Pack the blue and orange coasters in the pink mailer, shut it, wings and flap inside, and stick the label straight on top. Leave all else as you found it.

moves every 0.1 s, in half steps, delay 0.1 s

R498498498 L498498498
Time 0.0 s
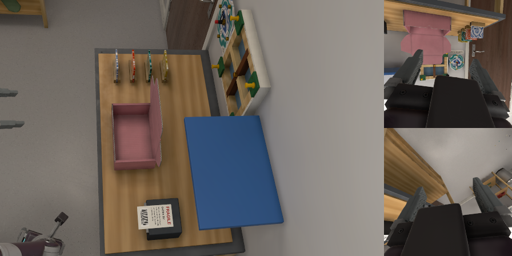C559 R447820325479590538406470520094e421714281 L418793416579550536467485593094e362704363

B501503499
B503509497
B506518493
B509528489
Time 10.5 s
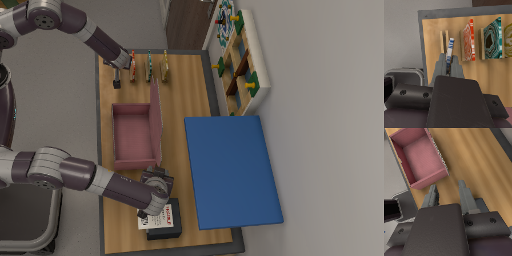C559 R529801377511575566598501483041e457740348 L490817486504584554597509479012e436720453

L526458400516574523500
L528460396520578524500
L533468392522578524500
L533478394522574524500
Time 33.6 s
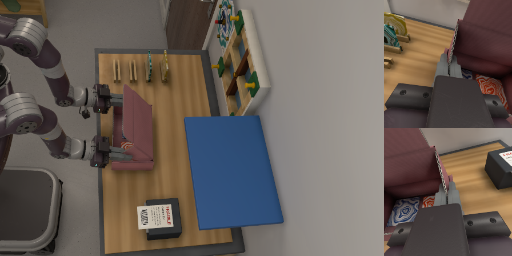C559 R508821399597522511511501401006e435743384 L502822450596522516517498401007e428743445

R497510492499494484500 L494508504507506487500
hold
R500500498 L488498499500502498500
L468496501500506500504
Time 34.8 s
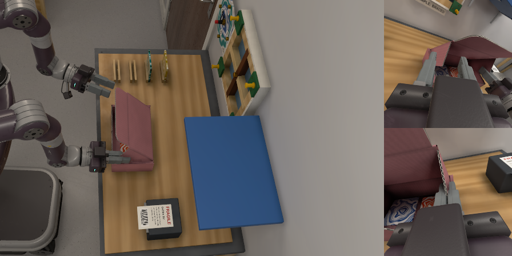C559 R507823398598515513513499401006e437747383 L486803453593507463469458415045e416732468

Re500500500 L535398483495586494500e526466554
L540420473524590496506
L543444463546586498500
L544464457562580499505
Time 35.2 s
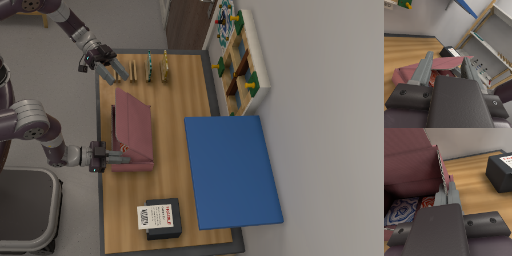C559 R507823398598515513513499401006e437747383 L495786447555513417424466445057e423726475

L546478452570568500500
L547492446574556500504
L545502441570544500500
L539508439564534497503
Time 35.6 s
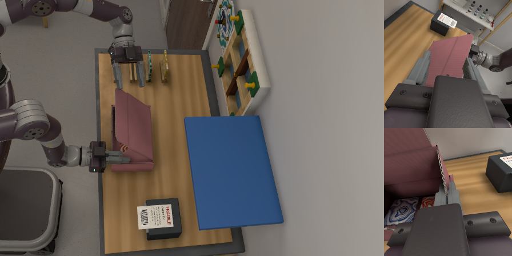C559 R507823398598515513513500401006e437747383 L504784437518556419405487471066e433725467

L535514441556526497500
L528516446546520496500
L522514456537514495500
L513510465526510496500
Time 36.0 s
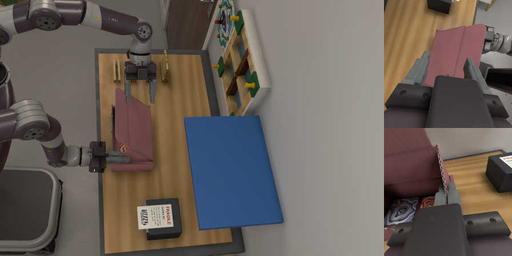C559 R507823398598516513513500401006e437747383 L511787426508580441401498484069e439726457

L506506478514504497500
hold
L498500498502500500500
hold
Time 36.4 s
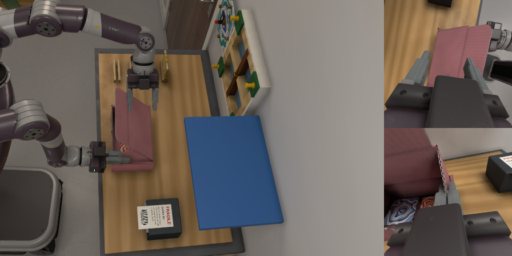C559 R507823398598516513513500401006e437747383 L512788423508584446401500486069e440726454

hold
L496500498
L483508491498502500500
L469516483500506500500
L461520481500506500500
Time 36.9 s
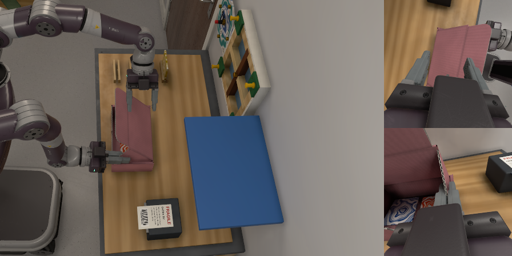C559 R507823398598516513513500401006e437747383 L510790422507584446401500487069e438725454

L459524481500506500500
L463530487
L470534494
L474538496
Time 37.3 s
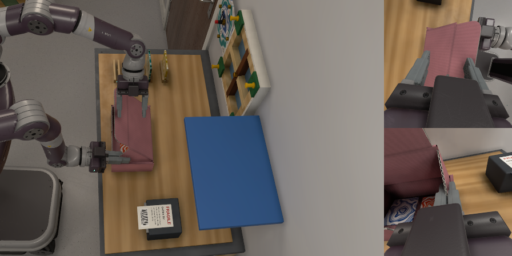C559 R507823398598516513513500401006e437748383 L503795419506584446400500490069e434723452

L478540496
L484542499502500496500
L490536499503500492500
L492528499501502484500
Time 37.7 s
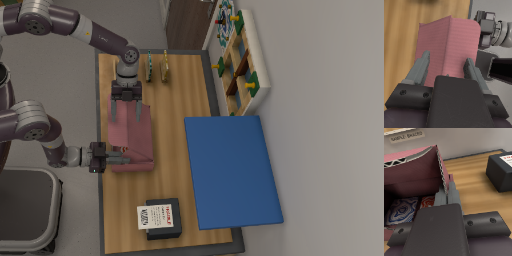C559 R507823397598515513514500401006e437748383 L499803419507584446401502490068e433724452

L496522500502502478500
L500520500504500480500
L506522500503500488500
L510526499500500502500
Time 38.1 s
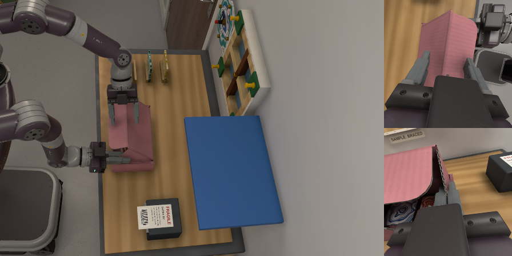C559 R507823398598515513514500401006e437748383 L499807419517583447401514491068e431723452

L514526499499500514500
L514524499498500524500
L514520501498500528500
R498498500 L510516503498500526500
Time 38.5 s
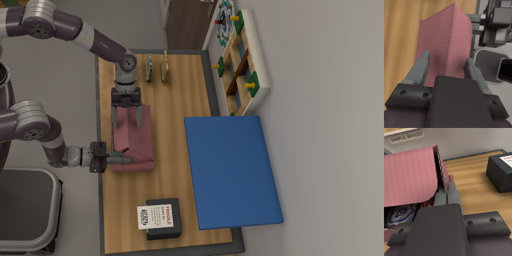C559 R508823397598516513513500401006e437747383 L502811419506584446400502491069e440730452

R498498500500500500513 L506512502499500518496
L504508502499498510500
L500506500
hold
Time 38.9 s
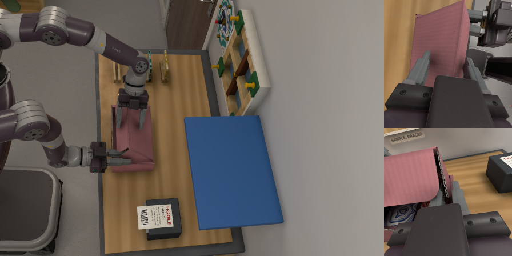C559 R507823397598516513514500401019e437747383 L503813419497583445401490491066e444733453

R496500498
R481498492500496500500
R463498489500490500504
R451496488500478500500
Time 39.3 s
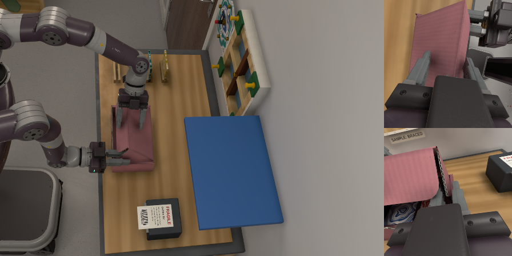C559 R505823397598516515516500401019e436747382 L503813419497583445401490491066e444733453

R451494484498470500504 L498504500500500500495
R469488457490478497500
R494484425478492494500 L496504500502500500496
R516482399465504491500 L496506500502500498500
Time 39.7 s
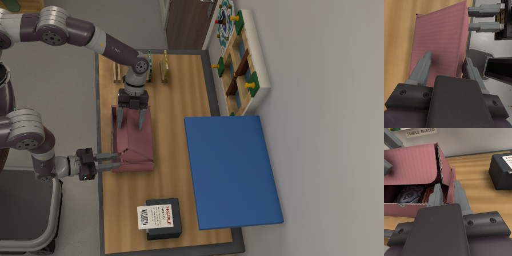C559 R497821390594516529530495405025e437744369 L503813419498583445401491491060e444733453

R529480386455512490500 L492508499500500496500
R531484386445512490500 L492508499501500492500
R531486394435506489503 L492510499501500492500
R525494412426498492500 L492510499503500490500
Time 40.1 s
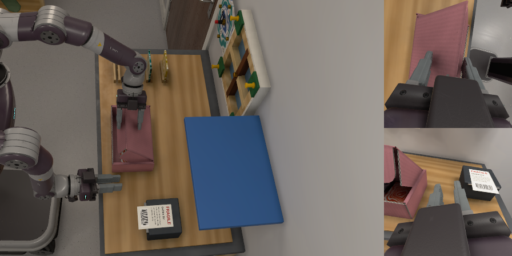C559 R503818367597517518523460411026e437741355 L503815419502584445401496491059e441732453

R522502430422494494500 L492510499503500490500
R516508449422488496500 L492510499501500492500
R511508463424484498500 L494508500501500492500
R509508469430482498500 L494508500500500494500e492504499
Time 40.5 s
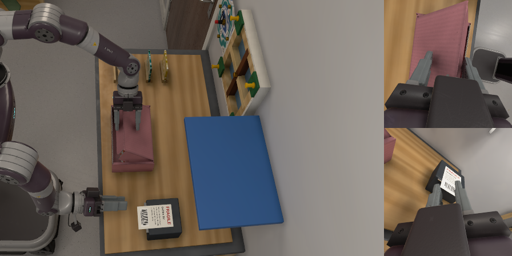C559 R508819353597521513524419447028e436740348 L501816419508584446401504491059e439730452

R508506471436484497503 L496506500500500496500e494504500
R508502471448486496500 L496504500e498504500
R508498473458490495500e504500480 L498502500e502502500
R506498476468492495500 Le504504500
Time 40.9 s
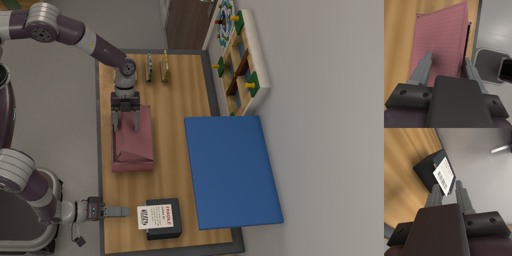C559 R510820347596524514525404489031e435741344 L501817419511584446401507491059e437730452

R503498484478496498500
R501498492488498499500
hold
hold
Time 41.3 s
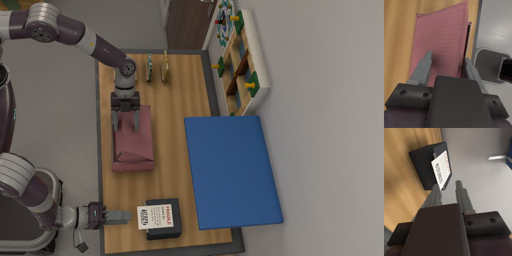C559 R511820344596524514524403504031e436741342 L501817419511584446401507491059e437730452

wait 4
R498498502
hold
hold
hold
R504506502503500492500 L496506500500500494500
R508516503503500484497 L494514498501500486500
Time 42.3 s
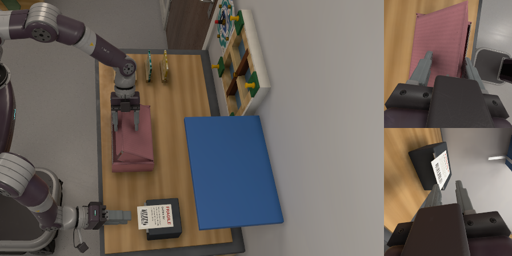C559 R511820344597522514522403503031e436742342 L501818419512584446401509491059e437730452

R510528503502500476500 L490520497502500478500
R514532503502500472500 L490524497504500474500
R518532503504502474500 L490524497504500474500
R524524506504502480494 L492522499504500480504
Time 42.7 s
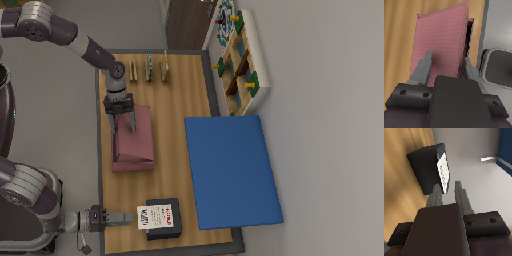C559 R514827345599505514505400501028e443757341 L499822419527581448404526491059e431730452

R530512506 L490516499501500492500
R532504505500500496492 L490508499500500506509
R522500504 L484508499496498520500
R508498503500500500486 L482508497496498526506
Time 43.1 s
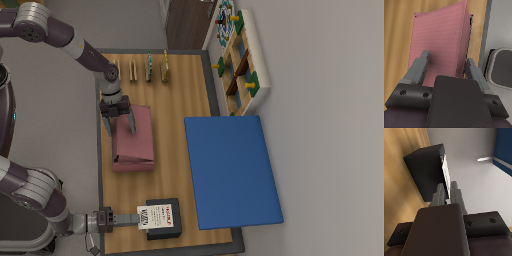C559 R520829346599500514500400500014e446763342 L497824418527581448404526490073e431730451

L482514497498498526500
R496494500 L484518499498500522500
R496486500 L486522499497500514500
R496474500 L488522499
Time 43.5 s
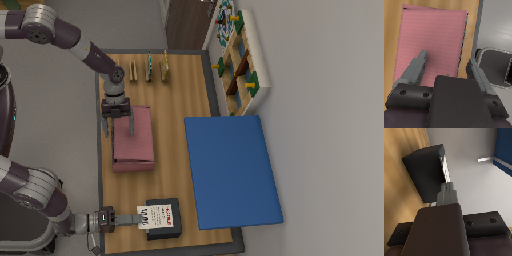C559 R521828346599500514500400500000e446762342 L495828418516583447401512489079e435732451

R494456500 L490514499500500504500
R490448499
R492450501
R494458502
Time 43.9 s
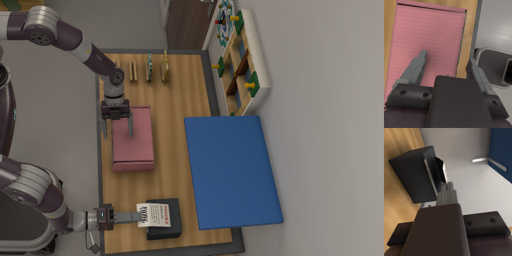C559 R519819346599500514500400500000e442753343 L494829418516584447401511489079e436733451

R496474502
R498490500
hold
hold
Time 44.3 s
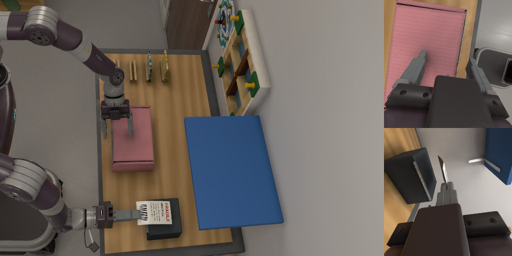C559 R519816346599500514500400500000e441751343 L494829418515584447401511489079e436733451

R492498521 L498484500
R486498543 L500464500500500502485
R478496568498500502500 L514448503500500502500
R473496588498500504500 L530444506500500504475
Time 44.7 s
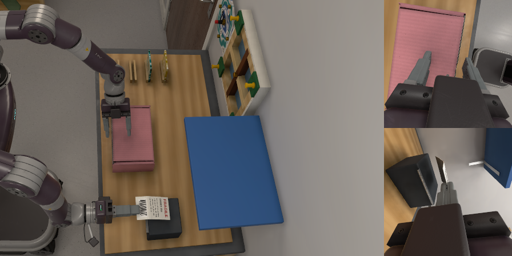C559 R517815354599501514501400500000e441749349 L496823418515584447401510489064e435730451

R470498602 L544448508497500508500
R469498608500500504500 L554454508497498510477
R469498606 L555460508499498508500
R469496608500500502500 L556460506499498508485
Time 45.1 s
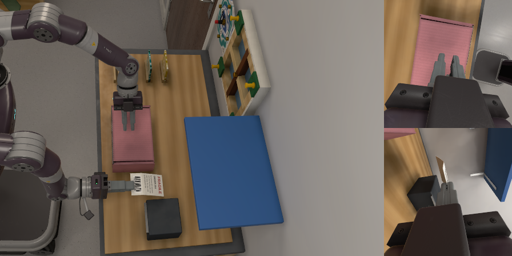C559 R511815375599504513504400500000e438747366 L506814419510584447401504488015e440731452

R469496606500500502500 L546464506500498506500
R469496606498500504500 L534472505498500504500
R467498606498500504500 L518482503498500502500
R470498604 L506494500
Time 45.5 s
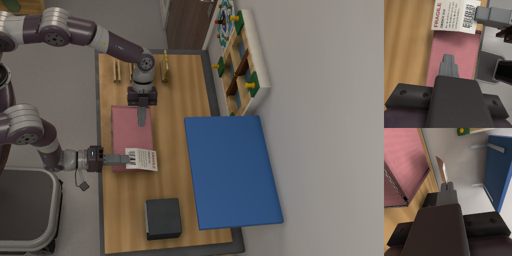C559 R504815398599506513506400501000e433745383 L514808420507584446401500488000e446734453

R470498604500500502500
R472498596500500504500 L498498498
R476498576
R484498555
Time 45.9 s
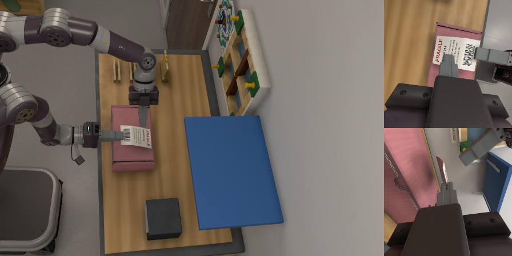C559 R499815418599508512508400501000e426746396 L514808420507584446401500488000e446734453

R492498529
hold
hold
hold
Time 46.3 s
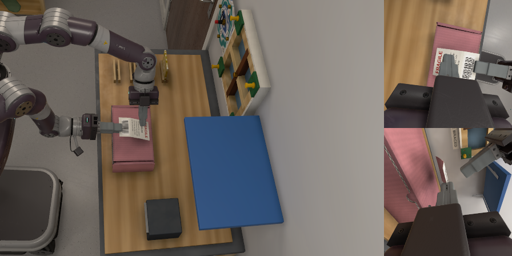C559 R498815422599508512508400501000e425746398 L514808420507584446401500488000e446734453

hold
hold
R498496496
hold
hold
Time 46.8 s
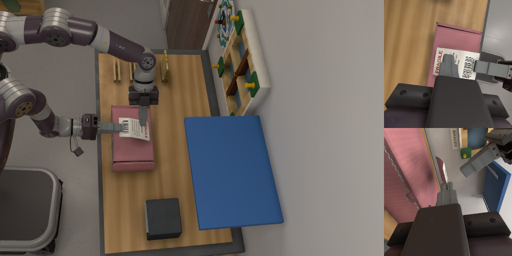C559 R498815421599508513508400501000e425746398 L514808420507584446401500488000e446734453

hold
R500514498500500506500 L502514500
R502530500499502510500 L504532500
R498536500499502508500 L506544498
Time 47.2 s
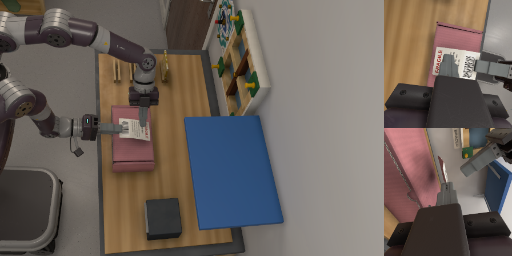C559 R498818421599512512512401501000e425747398 L515811420507584446401500488000e447736453

R492532499 L508546499
R488528497500500502500 L504544498500502500500
R490524497 L502542500
R494512498 L500536500
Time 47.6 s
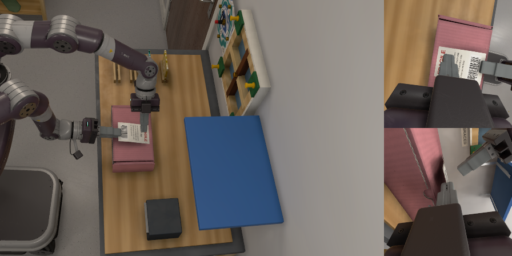C559 R497824421598514511514401501000e426751400 L516821420506584446401500489000e451742453

R496504498 L498536500
L498528498
L498522498
L498512498
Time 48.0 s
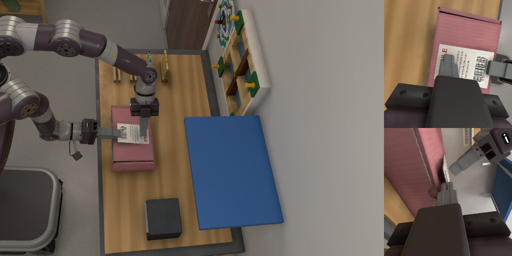C559 R497825421598514512514401501000e426752400 L516828420506584446401500489000e452746453

hold
hold
hold
L498500500
L498504498
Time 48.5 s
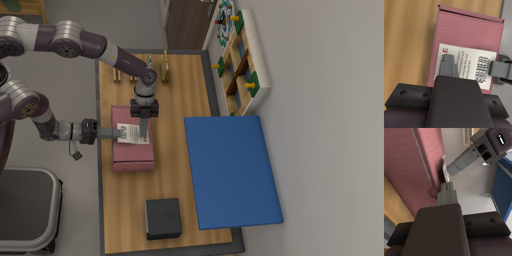C559 R497825421598514511514401501000e426751400 L516828420506584446401500489000e452746453

hold
hold
R498498500500500500514
hold
